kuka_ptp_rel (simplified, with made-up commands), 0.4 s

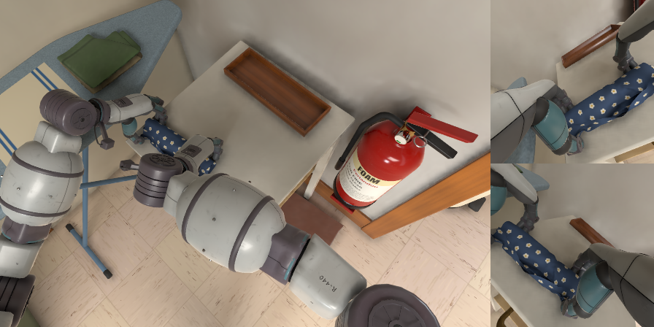R joints 106 3 -95 85 -140 84 -88, 742 246 20, 0 -1 -100, 100 -7 0, 65, tips 21 17 153, 30 102 155, 6 103 154. L joints 54 37 -3 92 46 -79 -9, 788 443 20, 0 0 -100, -97 25 0, 65, tips 22 -17 153, 30 -100 154, 6 -104 154. Torso joints 412. Base. Camera 537 -27 782, 32 21 -93, 41 -91 -6

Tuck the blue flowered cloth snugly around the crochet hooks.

R: PTP_REL {A1 0.09, A2 -0.13, A3 0.06, A4 -0.67, A5 0.13, A6 -0.37, A7 -0.41}
R: GRIP(46.4)
R: SET_thumb({thumb_x 0.0, thumb_y 6.9, thumb_z -0.9})
R: SET_index({index_x 0.1, index_y -6.5, index_z 0.1})
R: SET_middle({middle_x 0.0, middle_y -6.3, middle_z 0.1})
L: PTP_REL {A1 0.59, A2 -0.24, A3 -0.36, A4 -0.54, A5 -0.20, A6 0.05, A7 -0.05}
L: GRIP(47.0)
L: SET_thumb({thumb_x 0.1, thumb_y -5.6, thumb_z -0.7})
L: SET_index({index_x -0.1, index_y 6.2, index_z 0.1})
L: SET_middle({middle_x 0.1, middle_y 6.1, middle_z 0.0})
